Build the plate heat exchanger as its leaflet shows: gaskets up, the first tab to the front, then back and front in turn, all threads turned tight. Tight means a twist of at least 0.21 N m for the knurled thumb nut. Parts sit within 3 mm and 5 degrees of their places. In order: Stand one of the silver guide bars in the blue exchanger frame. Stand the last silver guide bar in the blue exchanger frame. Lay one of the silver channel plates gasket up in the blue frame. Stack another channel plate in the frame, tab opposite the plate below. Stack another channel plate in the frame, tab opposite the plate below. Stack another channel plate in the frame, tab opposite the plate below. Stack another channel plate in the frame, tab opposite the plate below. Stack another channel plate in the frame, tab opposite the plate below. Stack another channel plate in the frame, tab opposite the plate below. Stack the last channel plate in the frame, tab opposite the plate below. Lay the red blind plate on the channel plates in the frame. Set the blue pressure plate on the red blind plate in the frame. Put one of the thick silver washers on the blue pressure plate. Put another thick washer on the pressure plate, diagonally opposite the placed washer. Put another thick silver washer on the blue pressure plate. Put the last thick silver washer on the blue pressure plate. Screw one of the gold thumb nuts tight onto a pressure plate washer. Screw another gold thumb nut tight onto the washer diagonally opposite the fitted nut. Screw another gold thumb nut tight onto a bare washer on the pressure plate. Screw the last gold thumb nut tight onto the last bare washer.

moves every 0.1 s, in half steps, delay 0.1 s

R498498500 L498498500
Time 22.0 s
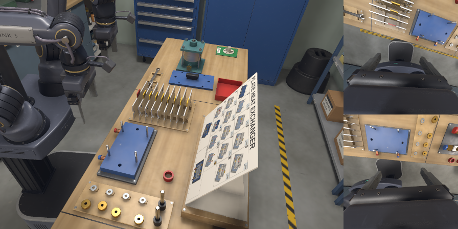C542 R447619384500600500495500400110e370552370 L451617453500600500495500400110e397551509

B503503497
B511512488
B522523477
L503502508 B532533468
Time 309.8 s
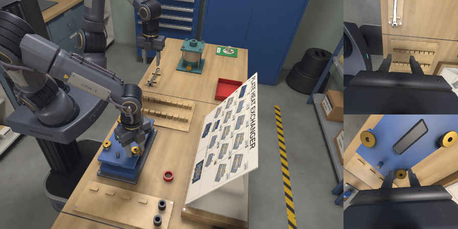C542 R479666383500600500557500582039e414564377 L486642490500600500597500476050e430550534

R500500500500428500500
hold
R499498502
R498498501500500500500
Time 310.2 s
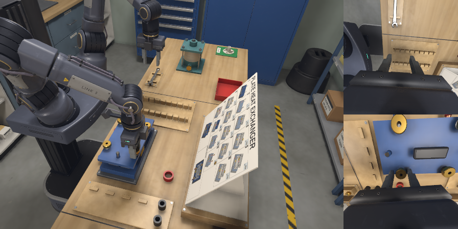C542 R479666383500600500518500598031e414565375 L486642490500600500597500476050e430550534

R498498501
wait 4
R498498499
hold
hold
R498498499500550500500
R498498499500600500500
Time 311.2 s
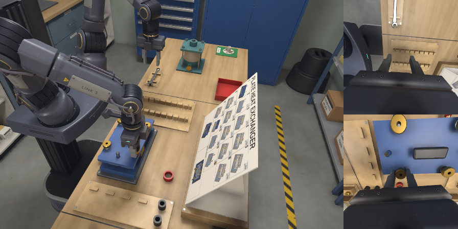C542 R479666383500600500531500595029e414565376 L486642490500600500597500477050e430550534

R498498499499620498500
R498498499499622498500
R498498499500624500500
R498498499500624500500
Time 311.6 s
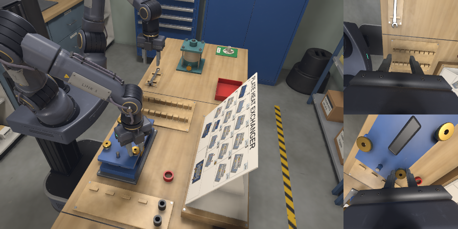C542 R479666383500600500589500546029e414563379 L486642490500600500597500477050e430550534

R498498499498622501500
R498498499498624501500
R498498499498622501500
R498498499498624501500
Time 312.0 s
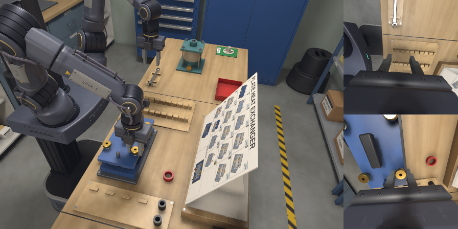C542 R479666383500600500592500460029e416561383 L486642490500600500597500476050e430550534

R498498499498622501500
R498498499498622501500
R498498499498624501500
R498498499498624499500
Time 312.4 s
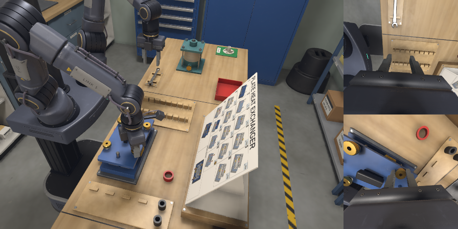C542 R479666383500600500514500401029e418559389 L486642490500600500597500476050e430550534

R496498499498620499500
R496498499498622501500
R496498499498620501500
R496498499498622501500
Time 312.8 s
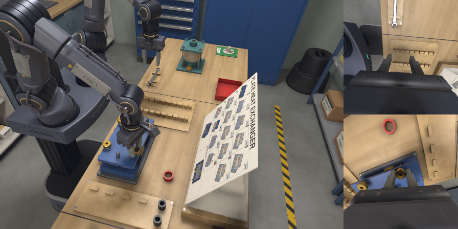C542 R479666383500600500440500420029e419558392 L486642490500600500597500477050e430550534

R496498499498622501500
R496498499498624501500
R496498499498622501500
R496498499498620501500
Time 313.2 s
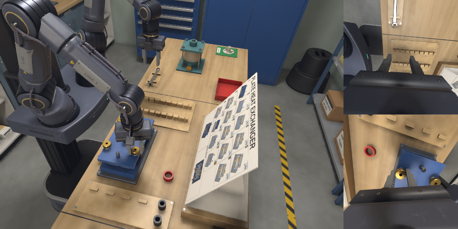C542 R479666383500600500400500496029e421557398 L486642490500600500597500477050e430550534

R496498499500624500500
R496498499500622500500
R496498499500622500500
R496498499500620500500
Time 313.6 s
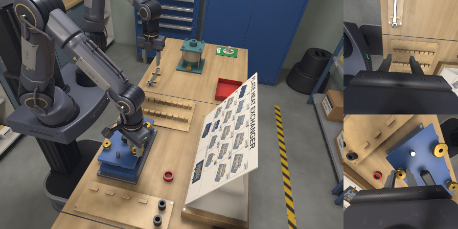C542 R479667383500600500435500576029e424556405 L486642490500600500597500477050e430550534

R496498499498620501500
R496498499498612501510
R498498499500572500500
hold
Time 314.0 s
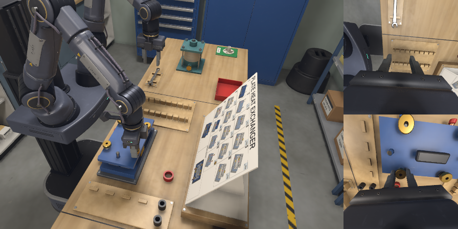C542 R479667383500600500515500599033e428557414 L486642490500600500597500476050e430550534

R498498501498504501500
R499500502498492501500
R498500501501450502500
R496500501501404502500
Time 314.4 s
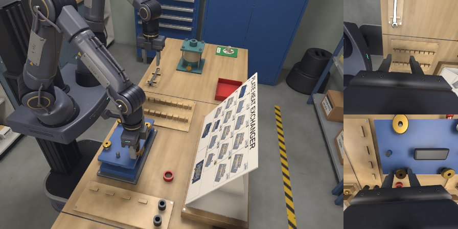C542 R479667383500600499512501599039e428557415 L486642490500600500597500476050e430550534

R498498499500380500500
R498498501500380500500
R498498501500378500500
R498498501500376500500
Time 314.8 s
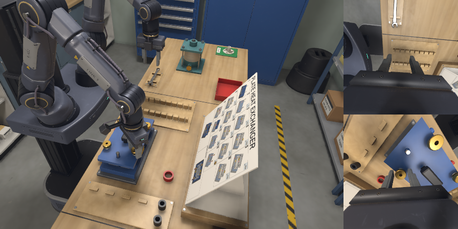C542 R479667383500600499433500574039e425556407 L486642490500600500597500476050e430550534

R498498501502378501500
R498500501501376502500
R498500501500380500500
R498498501500378500500
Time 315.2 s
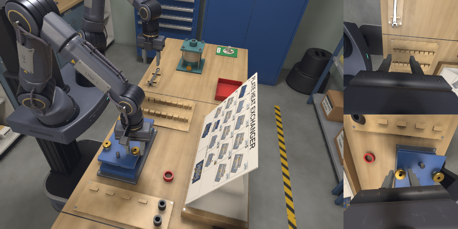C542 R479667383500600499400500494039e422557400 L486642490500600500597500476050e430550534

R498498501502378499500
R498498501500378500500
R498498501500376500500
R499498502501378502500
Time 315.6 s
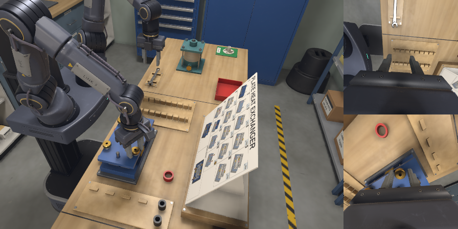C542 R479667383500600499443500418039e419558393 L486642490500600500597500476050e430550534

R498500501501378502500
R498500501500376500500
R498498501500378500500
R498498501500378500500
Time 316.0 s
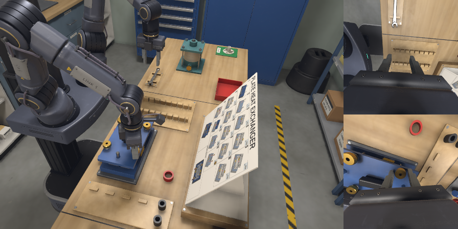C542 R479667383500600500539500408039e417559387 L486642490500600500597500476050e430550534

R500498500500378500500
R498498501500378500500
R499498502500380500500
R499500502500380500500
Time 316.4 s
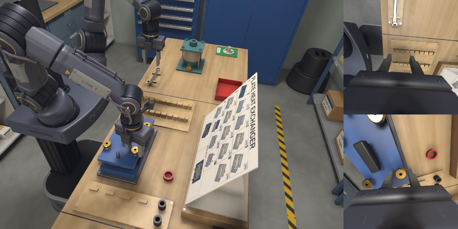C542 R479666383500600500596500472039e415561383 L486642490500600500597500476050e430550534

R498500501500376500500
R498498501501380502500
R498498501500380500500
R498498501500376500500
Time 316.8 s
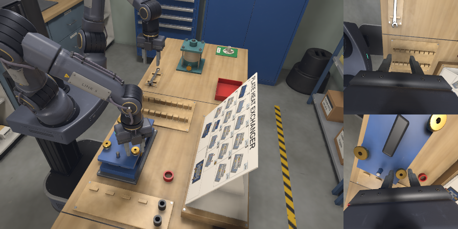C542 R479667383500600500581500559039e414563379 L486642490500600500597500476050e430550534

R498498501500380500500
R498500501500388500461
R498500501500430500500
R498498501500474500500
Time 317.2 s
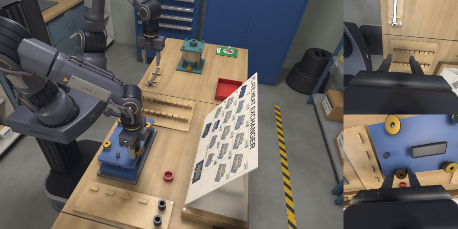C542 R479667383500600500523500597039e413565376 L486642490500600500597500476050e430550534

hold
hold
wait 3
R498498499500544500500
R498498499500586500500
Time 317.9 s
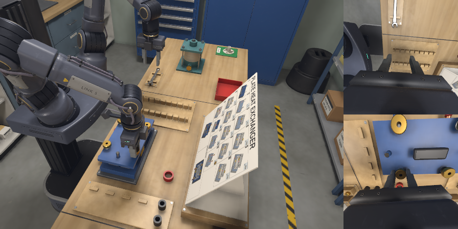C542 R479667383500600500518500598029e413565375 L486642490500600500597500477050e430550534

R498498499500604500500
R498498499500606500500
R498498499500606500500
R498498499500608500500
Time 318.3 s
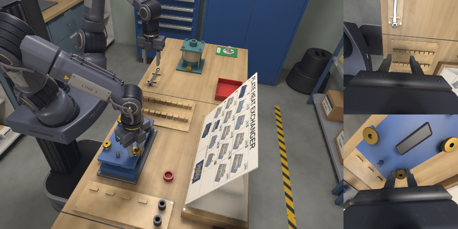C542 R479667383500600500581500559029e415563379 L486642490500600500597500477050e430550534

R498498499498606501500
R498498499498604501500
R497498497498604501500
R497498497498606501500
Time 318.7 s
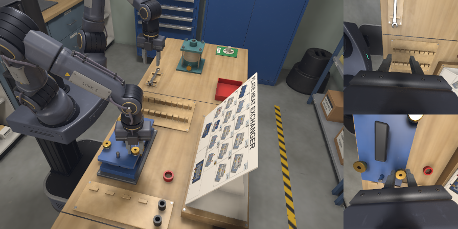C542 R479667383500600500599500487029e416561383 L486642490500600500597500476050e430550534

R497498497498606501500
R497498497498606501500
R495498497498604501500
R495498497498608501500
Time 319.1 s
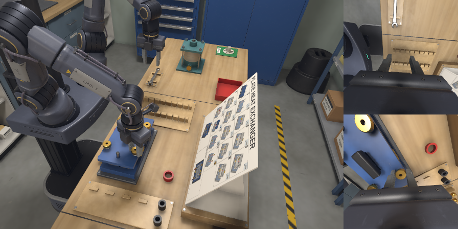C542 R479667383500600500570500429029e417560385 L486642490500600500597500477050e430550534

R496498499498604501500
R496498499498608501500
R496498499498606501500
R496498499498604501500
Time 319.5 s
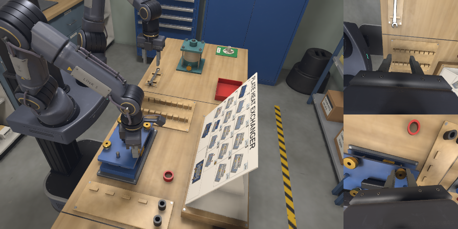C542 R479667383500600500500500400029e418559389 L486642490500600500597500476050e430550534

R496498499498606501500
R496498499498606501500
R496498499498604501500
R496498499498602501500
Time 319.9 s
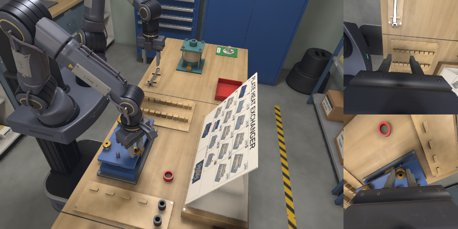C542 R479667383500600500432500427029e419558393 L486642490500600500597500476050e430550534

R496498501498584501500
R496498501498566501500
R496498501498558501500
R496498501500556500500
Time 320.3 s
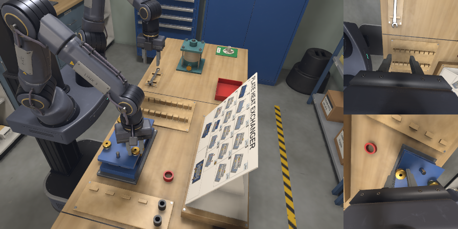C542 R479667383500600500402500481029e421557397 L486642490500600500597500476050e430550534

R496498501501554502500
R496498501500554500500
R496498501500554500500
R496498501500554500500
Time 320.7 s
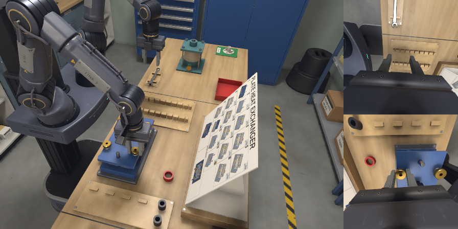C542 R479667383500600500402500521029e422556400 L486642490500600500597500476050e430550534

R496498501500556500500
R498498501500554500500
R498498501500554500500
R498498501500554500500
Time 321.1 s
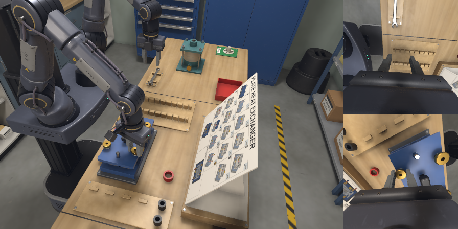C542 R479667383500600500418500557029e423556404 L486642490500600500597500476050e430550534

R498498501500556500500
R498498501500554500500
R498498501500538500500
R498498501500526500500
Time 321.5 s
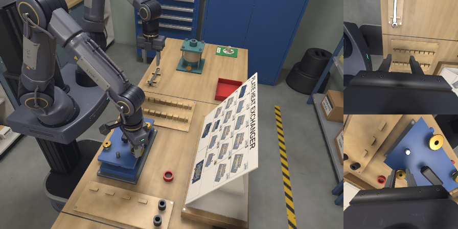C542 R479667383500600500446500584027e425556407 L486642490500600500597500476050e430550534

R498498501500498500500
hold
hold
hold
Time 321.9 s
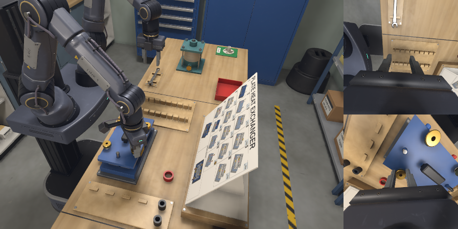C542 R479667383500600500451500587027e425556408 L486642490500600500597500476050e430550534

hold
R498498501500520500500
R498498501500540500500
R498498501500534500500
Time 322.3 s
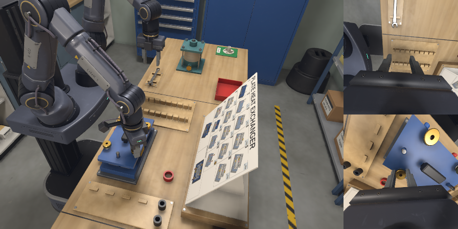C542 R479667383500600500462500593027e426556409 L486642490500600500597500476050e430550534

hold
hold
R498498501500504500515
hold
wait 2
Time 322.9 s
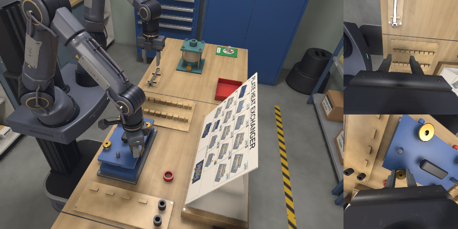C542 R479667383500600500467500594027e426556409 L486642490500600500597500476050e430550534

hold
hold
R500498500
R498488501
